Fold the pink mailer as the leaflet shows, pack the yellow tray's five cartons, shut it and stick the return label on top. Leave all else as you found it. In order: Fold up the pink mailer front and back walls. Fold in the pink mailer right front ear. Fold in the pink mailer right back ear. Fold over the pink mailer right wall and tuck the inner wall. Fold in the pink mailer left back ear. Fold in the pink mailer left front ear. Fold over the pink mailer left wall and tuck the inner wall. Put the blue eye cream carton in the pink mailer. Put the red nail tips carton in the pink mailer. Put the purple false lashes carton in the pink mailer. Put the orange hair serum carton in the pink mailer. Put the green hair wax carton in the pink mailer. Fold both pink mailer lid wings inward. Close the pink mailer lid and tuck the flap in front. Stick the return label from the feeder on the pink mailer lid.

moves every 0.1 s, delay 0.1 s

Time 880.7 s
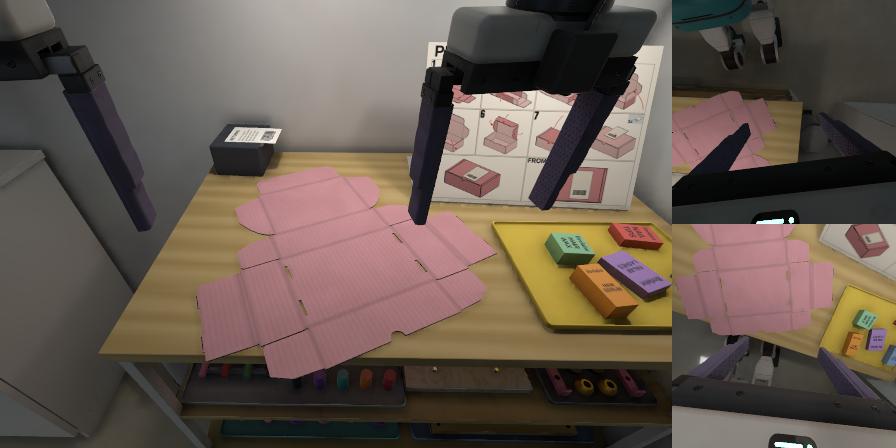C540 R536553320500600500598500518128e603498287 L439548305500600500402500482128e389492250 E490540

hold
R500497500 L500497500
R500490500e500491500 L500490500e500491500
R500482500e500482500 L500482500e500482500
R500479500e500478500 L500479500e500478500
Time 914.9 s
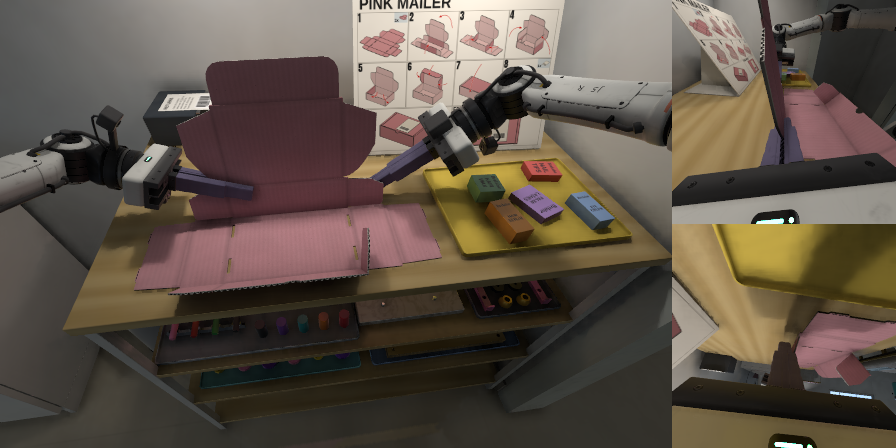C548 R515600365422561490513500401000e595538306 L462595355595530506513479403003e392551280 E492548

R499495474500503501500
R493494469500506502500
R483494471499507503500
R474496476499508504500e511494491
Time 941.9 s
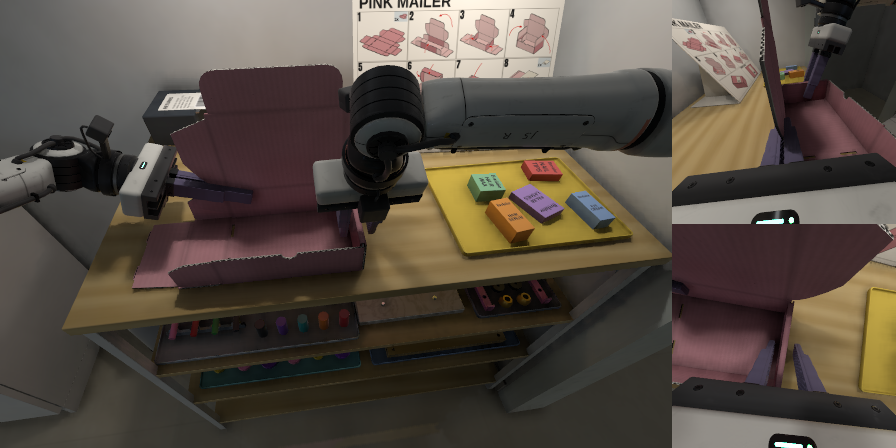C548 R507601340496594533599499514035e584535311 L463594353594531510512496401003e387550276 E492548

hold
R499499501500501501466 L499503501500500500523
R498498501
R499499501
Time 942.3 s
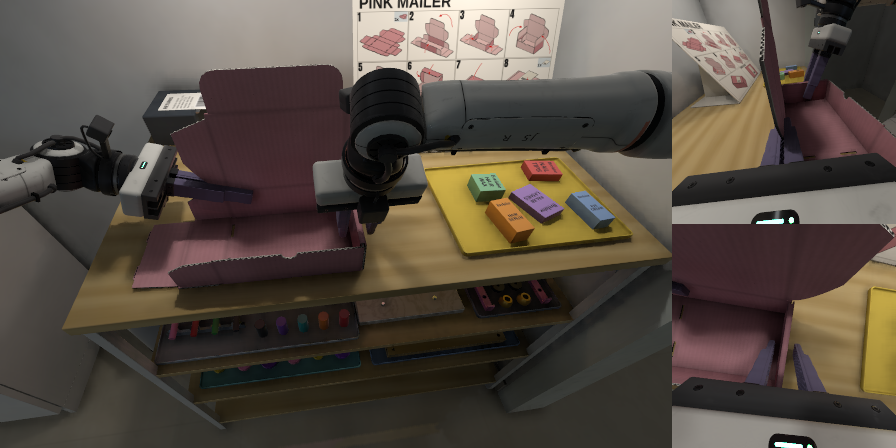C548 R506601340496594534599500513035e584536311 L463594353594531510512496401003e387550276 E492548

hold
L500500500
hold
hold
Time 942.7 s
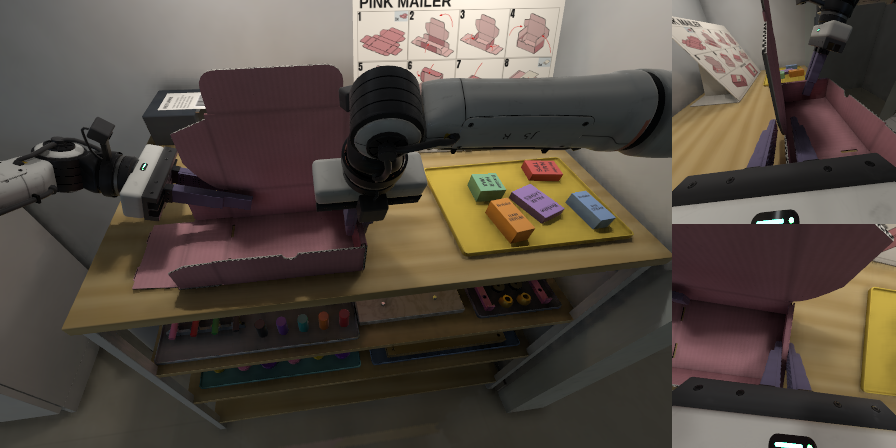C548 R506601340496594534599500513009e584535311 L463595353594531510512496401026e387550276 E492548

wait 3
L482494498499500504500
L463488496499500508500
L456485495499500509500e487476489
L459487495499500509500
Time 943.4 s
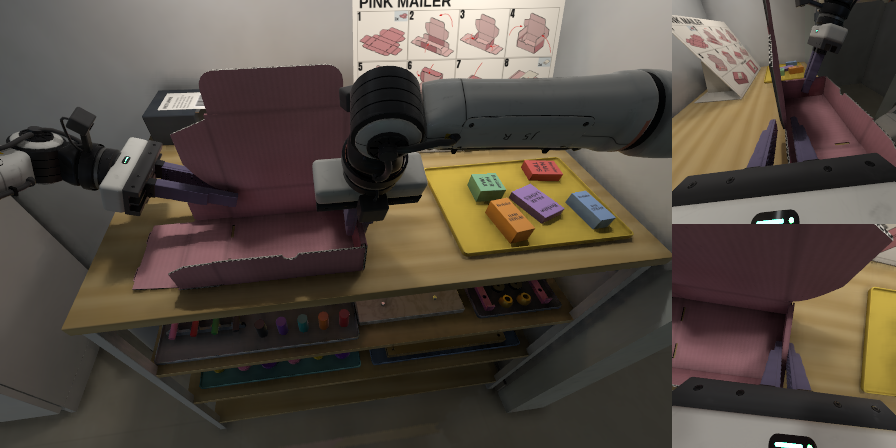C548 R506601340496594534599500513009e584535311 L452591352592538510513496401026e383544272 E492548

L468489497499501508500
L478493500499501507500
L487497504500500506500
L493500508500500507500
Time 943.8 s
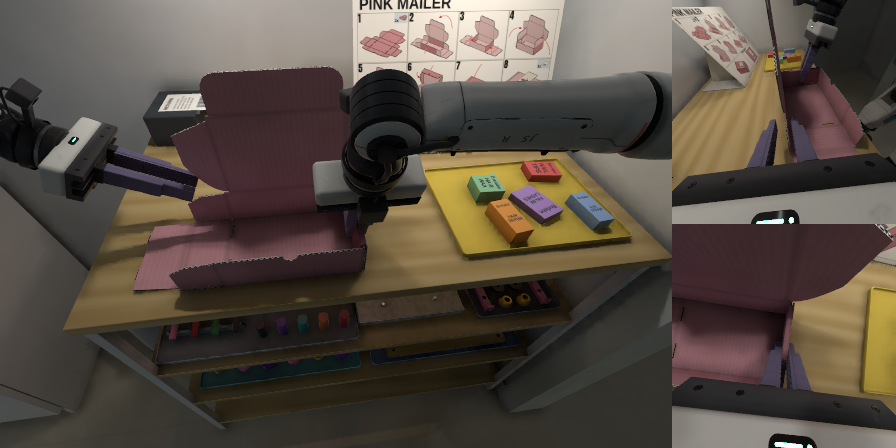C548 R506602340496594534599500513009e584536311 L440588351587548510513497401026e381539271 E492548

L495502515501501510500
L496502519501501513500
L498501513501500509500
hold
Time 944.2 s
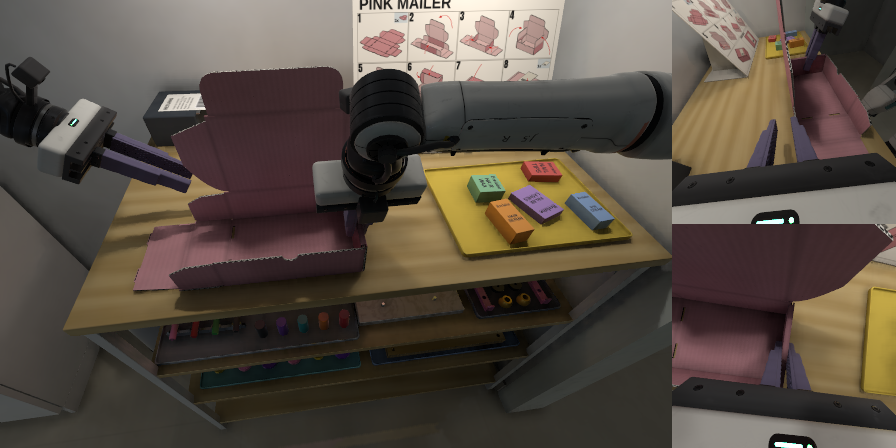C548 R506601340496594534599500513009e584536311 L437588357580560509512499401026e386536276 E492548

R500500500500500500500 L499500501
hold
hold
hold
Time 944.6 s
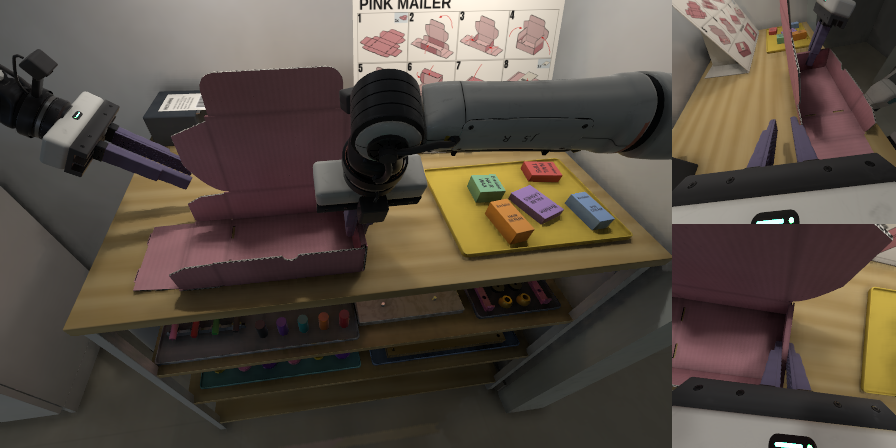C548 R506601340496594534599500513009e584536311 L437588358578562510512500401026e387535277 E492548

hold
L500501500500500500474
hold
L500500500
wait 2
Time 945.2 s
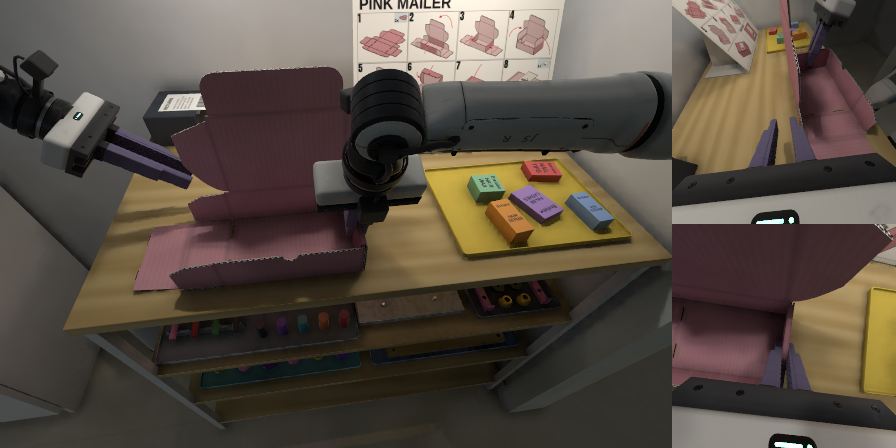C548 R506601340495594534599500513009e584536311 L437588358578562510512500401001e387535277 E492548

hold
L502506499
L505517499
L506524497499499500500
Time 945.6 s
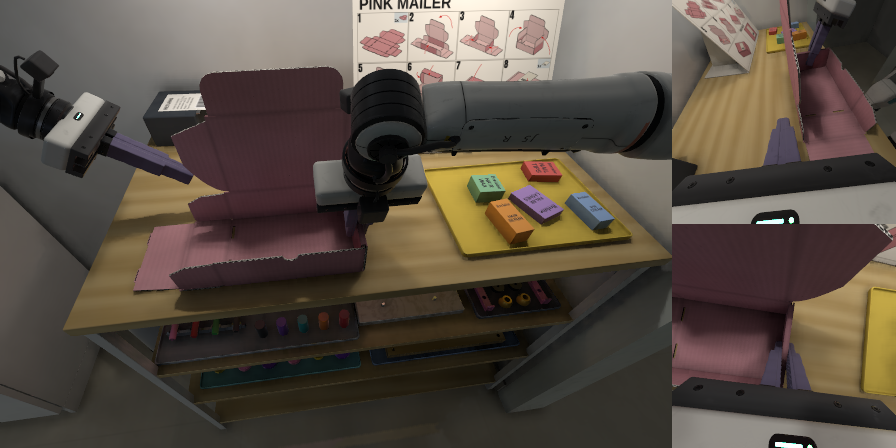C548 R506601340496594534599500513009e584536311 L438589358578562510512500401000e387535277 E492548

L506525493
L503519488
L502510484e487497487
L504502479501499500500
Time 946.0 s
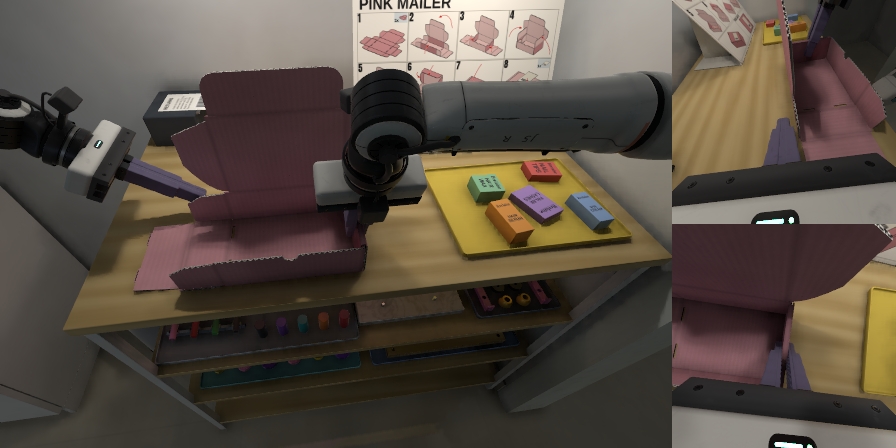C548 R506602340495594534599500513009e584536311 L440599355578562510513499401000e385539275 E492548

L509499472501497499500
L517499470500494497500
L527499476500492496500
L534499487500491496500
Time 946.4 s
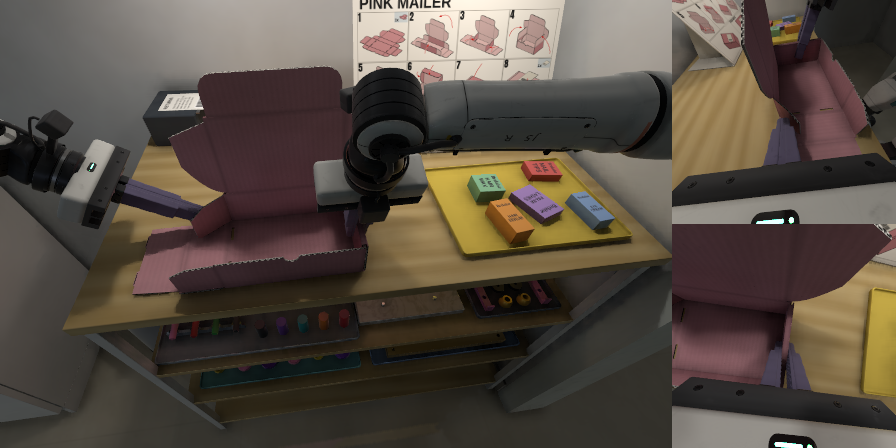C548 R506601340495594533599500514009e585536311 L444599344578560515519500402000e375537264 E492548

R500500501 L537499498501490496500
L534500510501490496500e504500506
L528501521501490496500e510499515
L519501521501493497500e509502514
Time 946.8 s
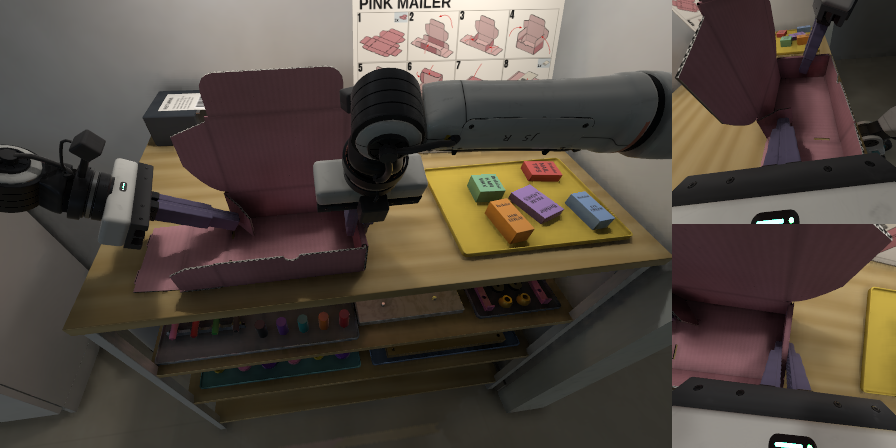C548 R507601340496594534599500513009e584536311 L459599343578556528534500406000e374536261 E492548

L508500511
L494499496500502500500
L481499480499507502500
L470499476499511504500
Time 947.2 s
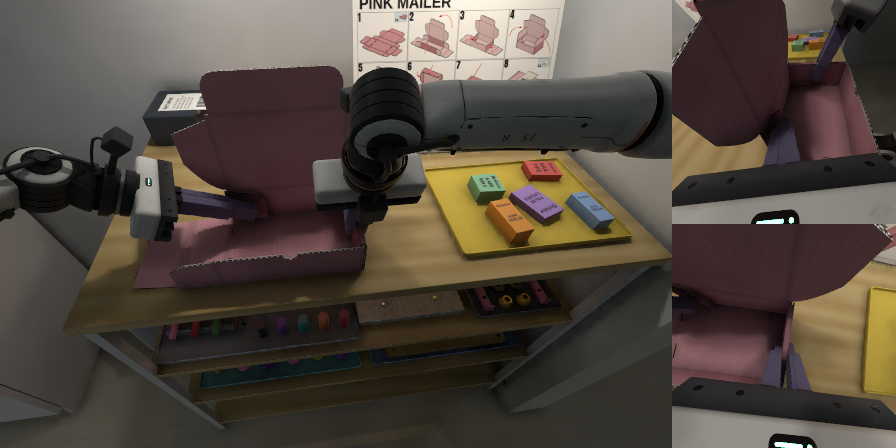C548 R506601340496594534599500513009e584536311 L463599347578554532538500408000e376537264 E492548

L461499486499512504500
L463499493499510504500
L473499493500507503500
L478496484501506503500e494495489
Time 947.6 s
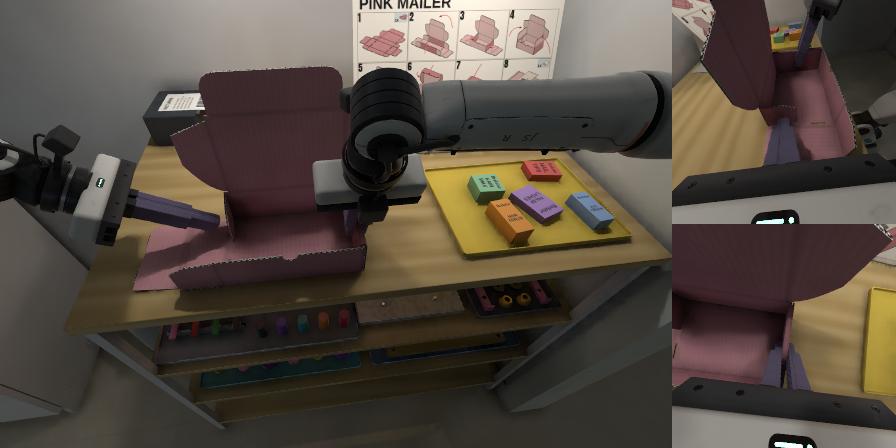C548 R506601340495594534599500513009e584536311 L448599340579559519524500403000e373537259 E492548

L474493470502507503500e488491476
L477493470503507503500
L488497484
hold
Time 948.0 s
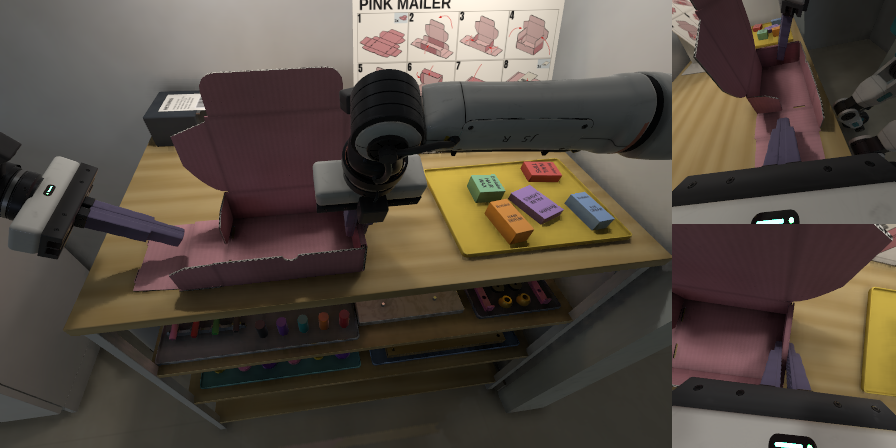C548 R506602340495594534599500513009e584536311 L438597330578561514514504401000e368534251 E492548

hold
hold
L497501476
L495502454
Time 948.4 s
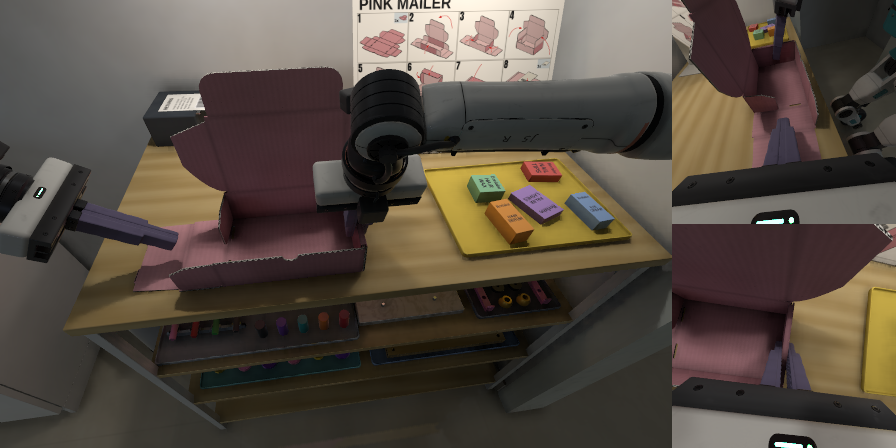C548 R506602340495594534599500513009e584536311 L437597329578562513513504401000e368534250 E492548

L500502452
L508504463
L514505478
L517505492
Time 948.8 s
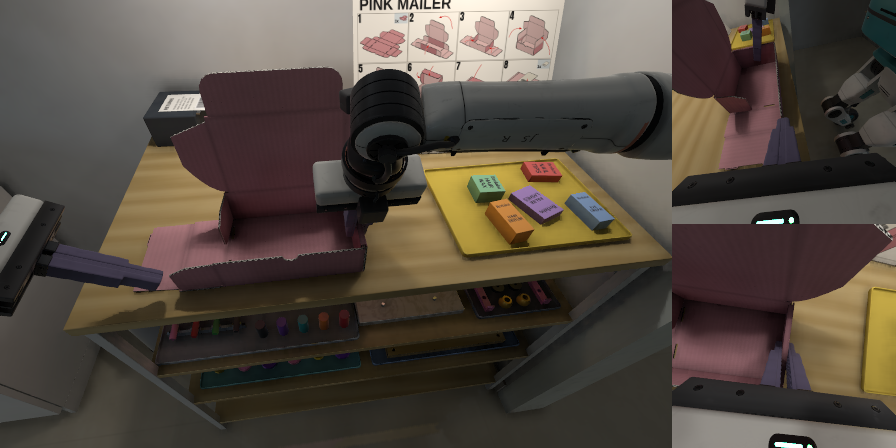C548 R506602340495594534599500513009e584536311 L438598311577562514514505401000e363536233 E492548

L517504501
L516504504
L509502508
L503500513
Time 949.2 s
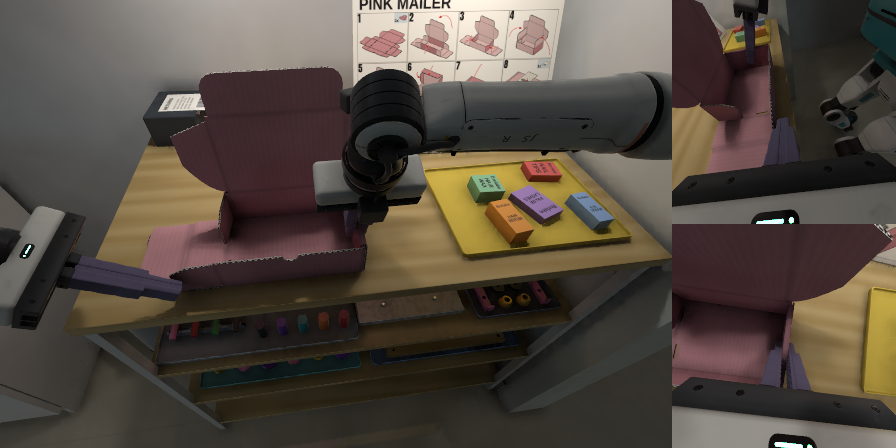C548 R506602340495594534599500513009e584536311 L445600310578562513513504401000e364536236 E492548

L501498524e507494524
L505498533e510494533
L515497534499500500500
L525498528
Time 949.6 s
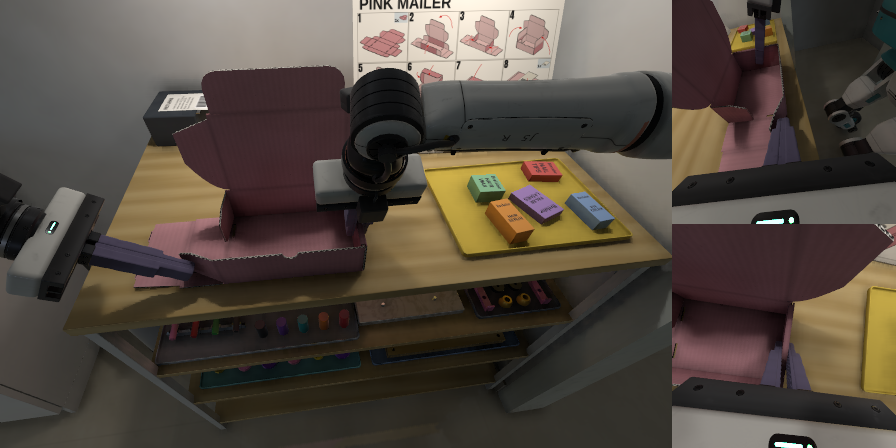C548 R506601340496594534599500512009e584536311 L446599319578562512513504401000e366534245 E492548

L533499517500499500500
L537500504500499500500
L534501490
L527501482
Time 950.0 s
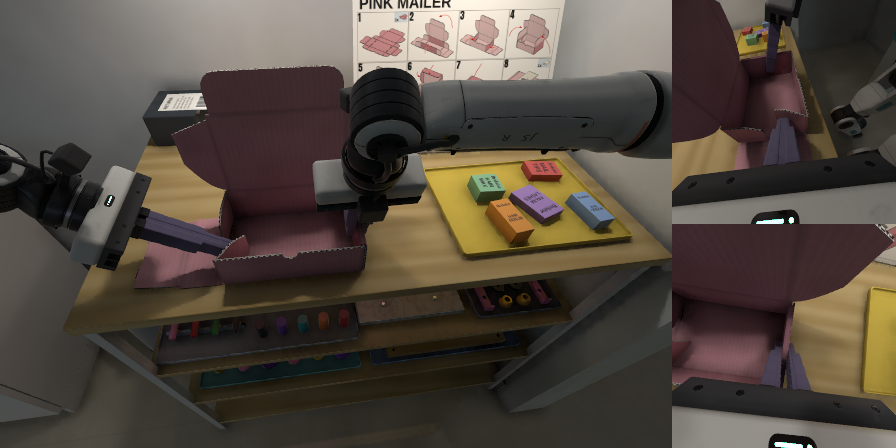C548 R506601340496594534599500513009e584536311 L462599326578562511513502401000e372533258 E492548

L515501486
L503500497
L486499510
L472499518e500502500
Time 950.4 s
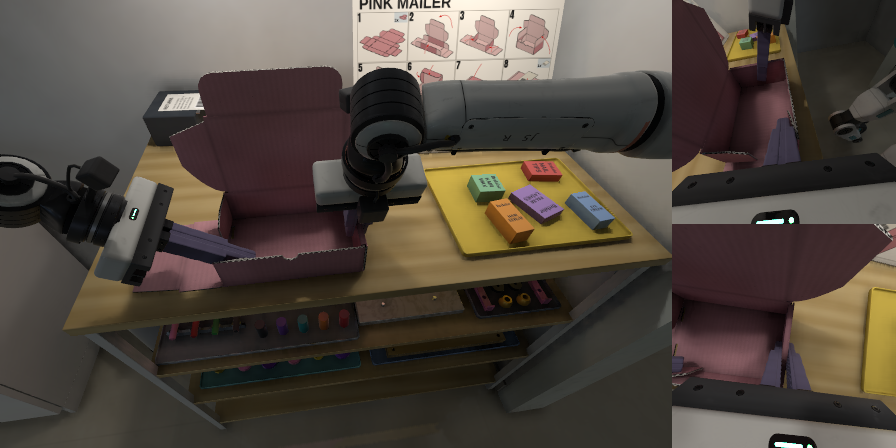C548 R506601340495594534599500514009e584536311 L467599322578562512513503401000e372533257 E492548

L463499511e495502491
L459498499501499499500e489502478
L458492487502496498500
L459485480502494496500
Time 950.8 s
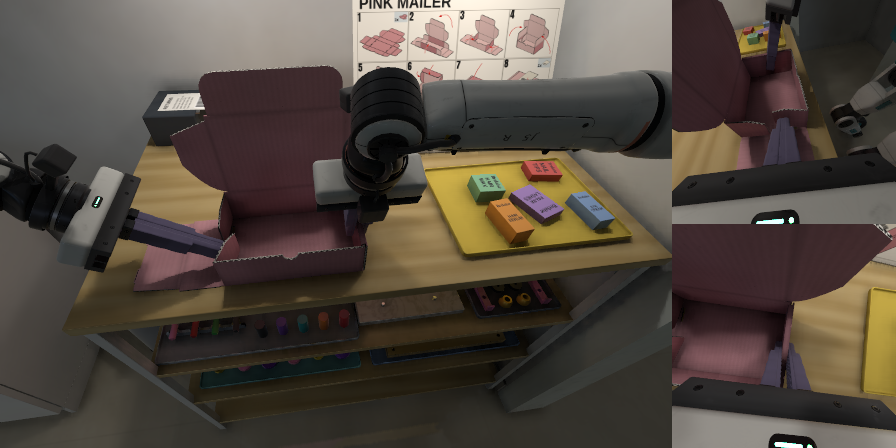C548 R506601340495594534599500513009e584536311 L452598326578561513514503401000e369534253 E492548

L460479477502492494500
L463478479501491493500
L478487487501494496500
L494496496
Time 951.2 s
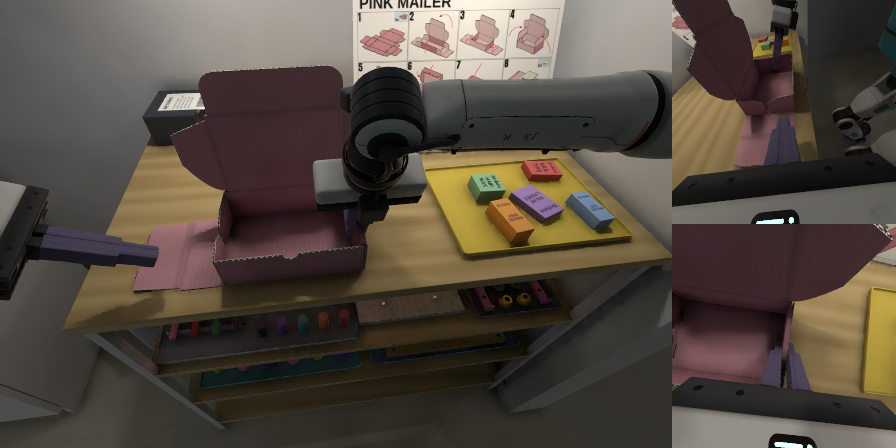C548 R506601340495594534599500513009e584536311 L434590317580554524526504404000e363536230 E492548

hold
hold
R501500500500500503500 L479497493500500500540
R501500500499500507500 L461494486500499500540
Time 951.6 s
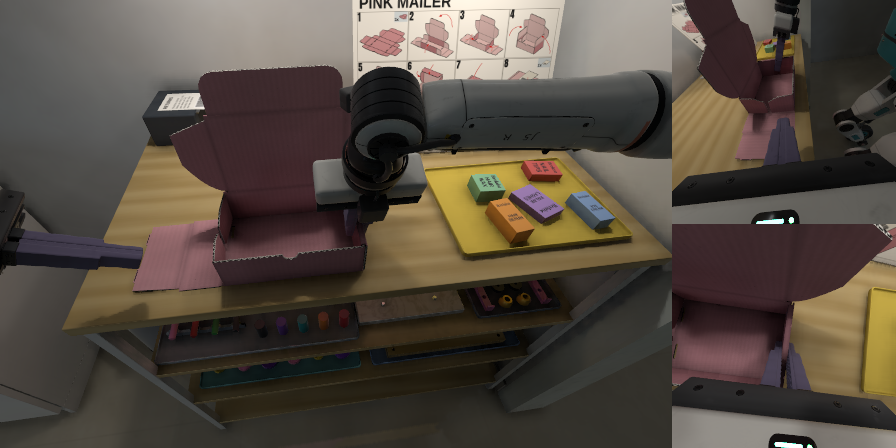C548 R506601340495594534599500513009e584536311 L433589316580553526528505404000e362536227 E492548

R502500500499500509500 L466499487501499501540
R502500500499500509500 L481507493501499501540
R502500501499500509500 L491517497500500500537
R501500500499500508500 L497523499
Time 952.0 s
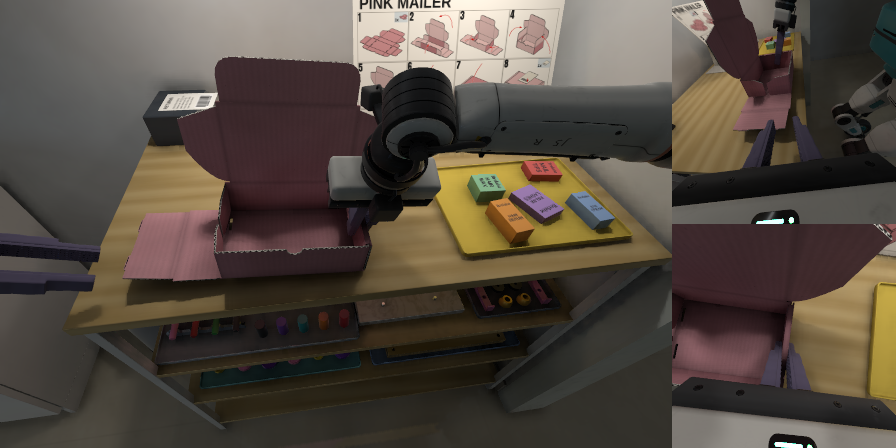C548 R507601340484593532598512513009e592538308 L420589311580554528529506405041e362538219 E492548

L503521500
R500500500 L509516501
L520513502
L530511503
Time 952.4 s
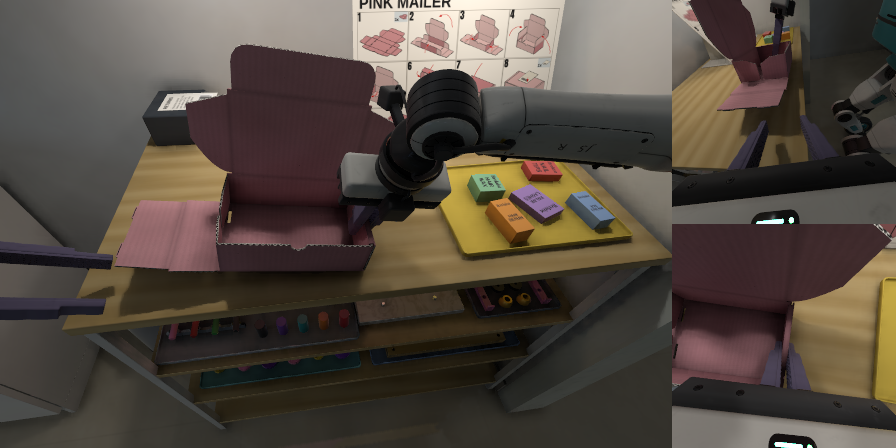C548 R507601340478592531597519513009e596539306 L421598311580553527529506404059e362538221 E492548

L533506504502499497500e500499511
L532501504504500494500
R499500500501500495500 L531499504505500492500
R498500500501500490500 L530497504506500492500
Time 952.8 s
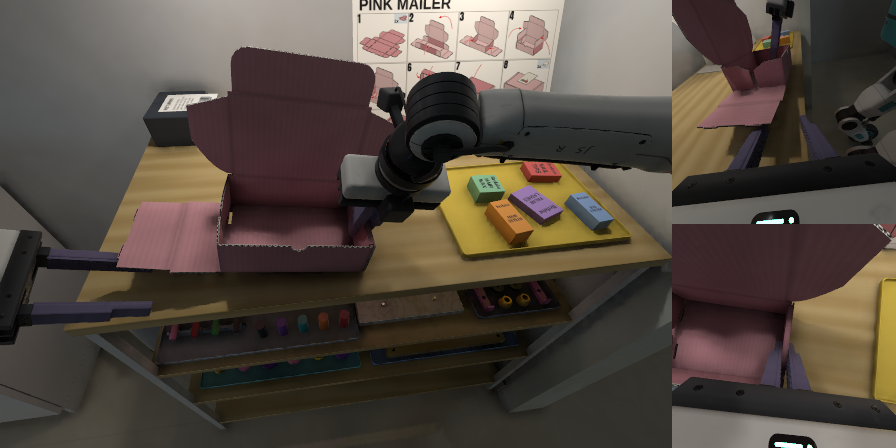C548 R507602340479593531598518513009e594539307 L436601313583548529529508405059e362540227 E492548

R497500500502500488500 L525495504508504494500
R498500499502500488500 L520493504510508498500
R498500499501500492500 L515491504511510502500
L509491503512512504500
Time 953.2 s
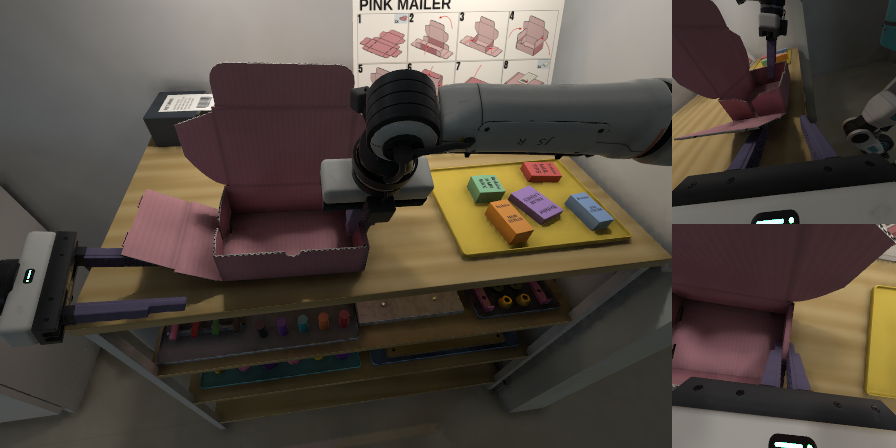C548 R507602340492594533599503513009e586537310 L445600315587539529524516404059e363541231 E492548

L506492503513512505500
L505493503513512506500e502495513
L505492504513511507500
L505493505514510507500
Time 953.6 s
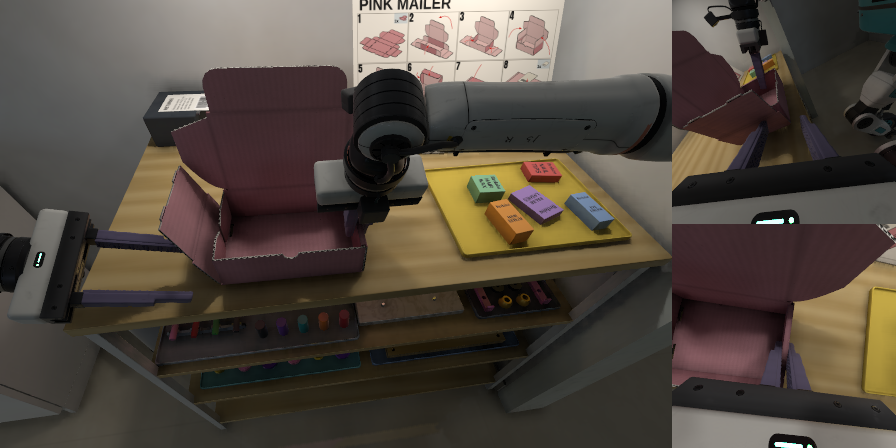C548 R506601340494594533599501513009e585536311 L449595316589542520503537407059e364539238 E492548

L505493504514509507500
L504493504514509508500
L503494505514509508500
L504494505514508508500
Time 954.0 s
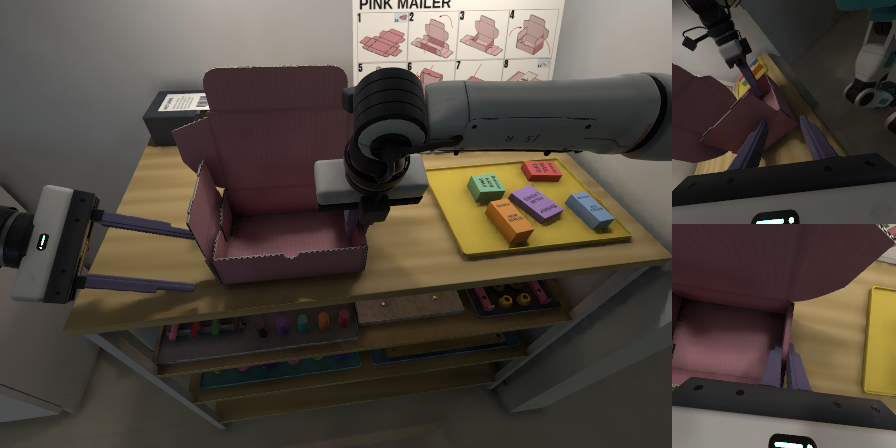C548 R506601340495594533599501513009e585536311 L450593318586548517487553416059e365538240 E492548

L504495505514508509500
L503495506514508509500
L504496506512508510500
L506497506512509510500e504490511
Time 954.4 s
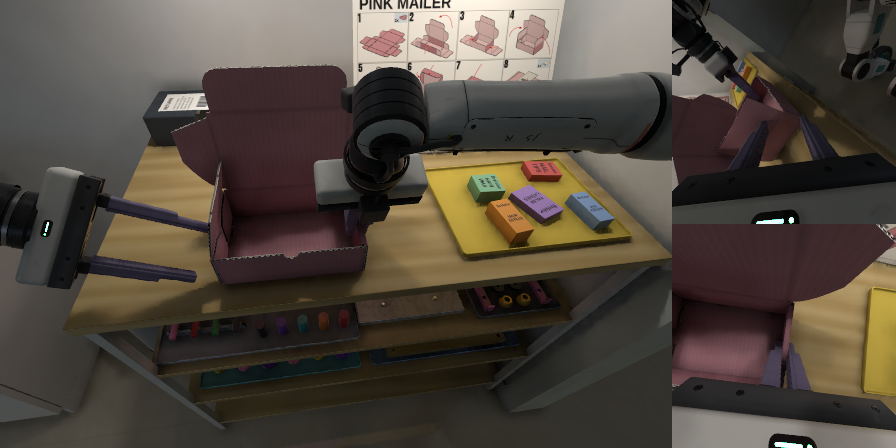C548 R506601340495594533599501513009e585536311 L452591320581556518469566432059e365536242 E492548

L507498505511509511500
L507500505510509512500
L508501505508509513500
L508501505507510514500
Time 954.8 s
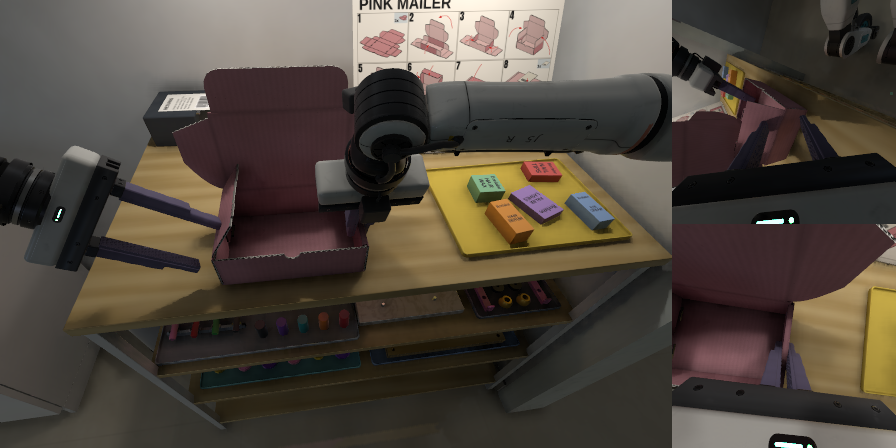C548 R507602340495594533599500513009e585536311 L454590323571568517447569451059e368531249 E492548

L506502505505510514500
L504504504504509515500
L502505504502509516500
L501505504500509516500e519481525
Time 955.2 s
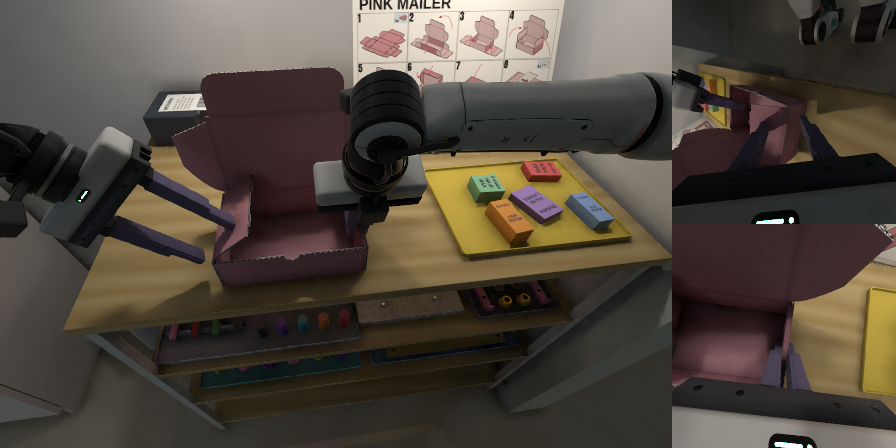C548 R507602340496594534599499513009e584536311 L456590325559579514429560464059e372526256 E492548

L500505504500509516500e521480524
L499505503500508516500
L499505503499508517500
L499506503498508517500
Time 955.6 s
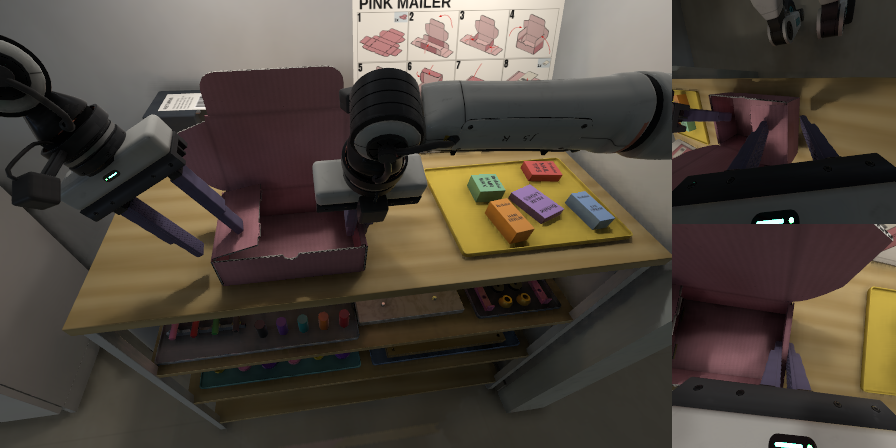C548 R507601340496594534599500513009e584536311 L456591326540591508412541475059e380518266 E492548

L499506503498507517500
L498506502498506517500
L498509501499504516500
L497513500501502514500
